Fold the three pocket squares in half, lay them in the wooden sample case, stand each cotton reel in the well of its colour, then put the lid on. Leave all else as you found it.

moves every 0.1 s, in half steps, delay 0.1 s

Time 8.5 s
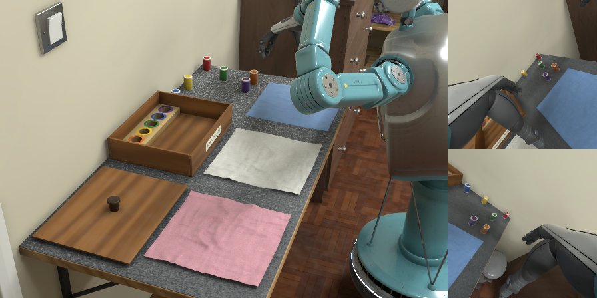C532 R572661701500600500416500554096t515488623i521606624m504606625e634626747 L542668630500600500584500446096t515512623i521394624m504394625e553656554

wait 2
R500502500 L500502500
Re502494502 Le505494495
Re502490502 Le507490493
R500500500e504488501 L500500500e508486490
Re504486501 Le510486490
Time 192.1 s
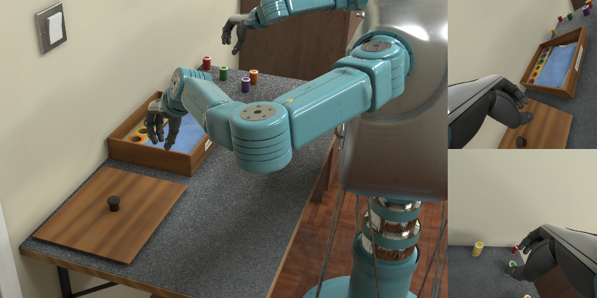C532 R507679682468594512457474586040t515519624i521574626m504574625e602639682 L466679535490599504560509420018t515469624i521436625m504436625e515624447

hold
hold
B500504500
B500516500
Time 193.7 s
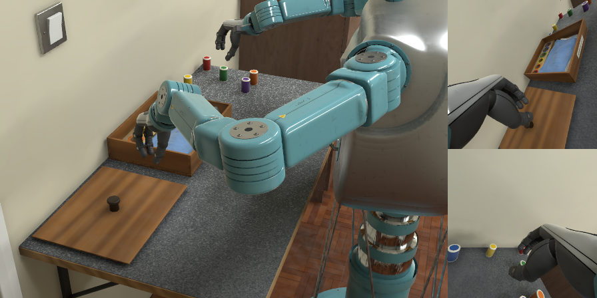C532 R501679669468594513457473587040t515519624i521574626m504574625e596639669 L461679521490599504560509420018t515469624i521436625m504436625e510624434

R500498500 L500498500
Re499504503 Le499504498
R500498500e500510504 L500498500e499510498
Re498516505 Le499518496
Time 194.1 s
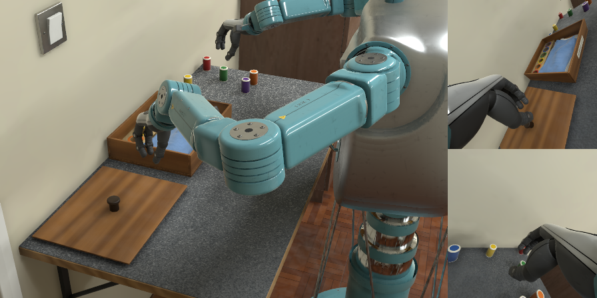C532 R502679669468594513457474587040t515519624i521574626m504574625e596640669 L461679521490599504560509420018t515469624i521436625m504436625e509625434

Re497518508 Le499522496
Re496522510 Le496526495
Re496526510 Le496528495
Re495528509 Le496530495
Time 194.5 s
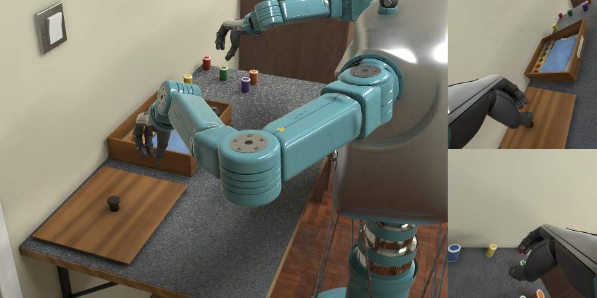C532 R501679669468594513457474587040t515519624i521574626m504574625e595644671 L461679521490599504560509420018t515469624i521436625m504436625e509631433

Re495526509 Le495528498
Re493524509 Le495528498
Re495522509 L500502500e495524498
R500502500e494518507 Le496520500
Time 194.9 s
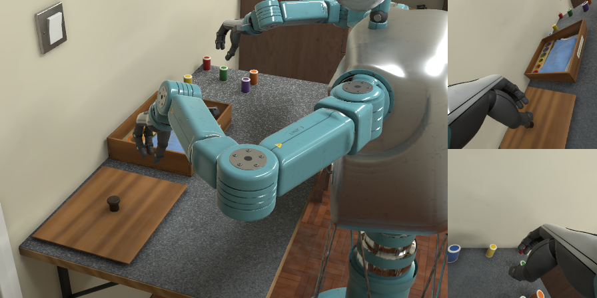C532 R501679669468594513457474587040t515519624i521574626m504574625e594650673 L461679521490599504560509420018t515469624i521436625m504436625e508636433

Re497512503
R500502500
hold
hold
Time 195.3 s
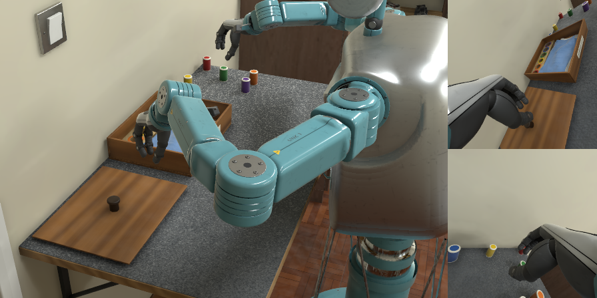C532 R502679669467594513457473586040t515519624i521574626m504574625e594651673 L461679521490599504560509420018t515469624i521436625m504436625e507638433

hold
hold
R498500516496502501500t500499500m500501500
R496502532491506504500t500498500i500502500m500502500
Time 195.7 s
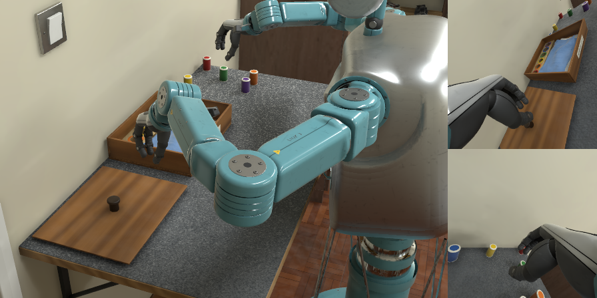C532 R501679670467594512458474587040t515519624i521574626m504575625e594651673 L461679521490599504560509420018t515469624i521436625m504436625e507638433

R494502543489508504500
R493502548487508505500
R492504551488510507500
R492506555486510508500
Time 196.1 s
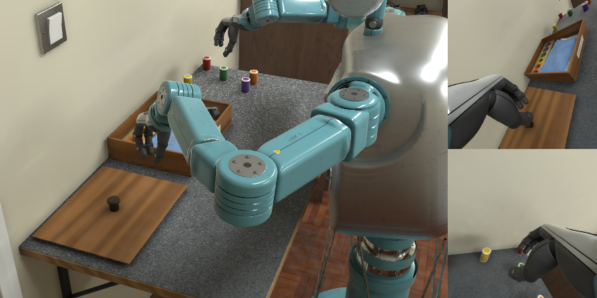C532 R500680680464593506464481591044t515518624i521576626m504576625e596651674 L461679521490599504560509420018t515469624i521436625m504436625e507638433

R491508558486512508500
R491510558486512508500
R490512556488512507500
R488514556488514507500
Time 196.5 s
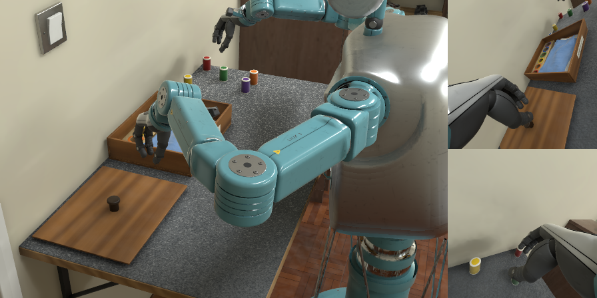C532 R497682692459591499473489596044t515518624i521576626m504576625e597651674 L461679521490599504560509420018t515469624i521436625m504436625e507638433

R487518553490514506500
R486518551490514506500
R487518548491514506500
R486520546491514506500e480502497
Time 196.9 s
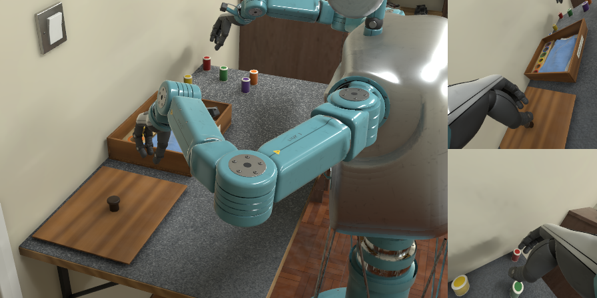C532 R494685703455589496484496599044t515518624i521576626m504576625e593653673 L461679521490599504560509420018t515469624i521436625m504436625e507638433

R487522542493514505500
R486522540495514504500
R486524534497512503500
R489528530498512505500
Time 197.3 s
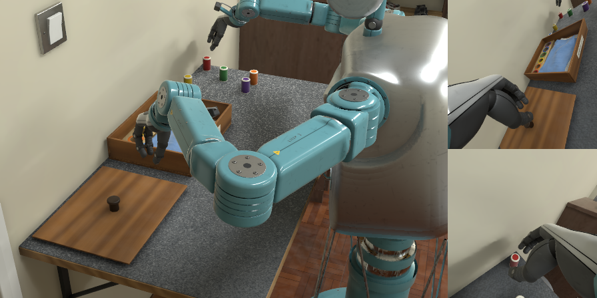C532 R491690711452588496493500600044t515518624i521576626m504576625e588654672 L461679521490599504560509420018t515469624i521436625m504436625e507638433

R489534526500512504500
R489538522500512506500
R490538519502510506500
R493532516501508504500
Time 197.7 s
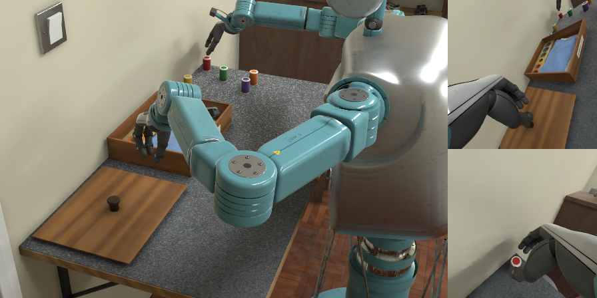C532 R489698717449586500501500600044t515518624i521576626m504576625e584658670 L461679521490599504560509420018t515469624i521436625m504436625e507638433

R497518508
hold
hold
R500504500
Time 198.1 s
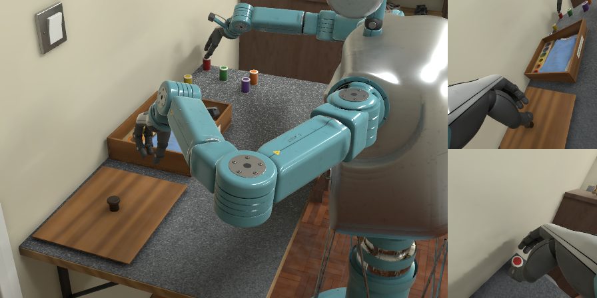C532 R488700718448585502503500600044t515518624i521576626m504576625e583659669 L461679521490599504560509420018t515469624i521436625m504436625e507638433

R498510501
R498514501
R498514501
R498514501
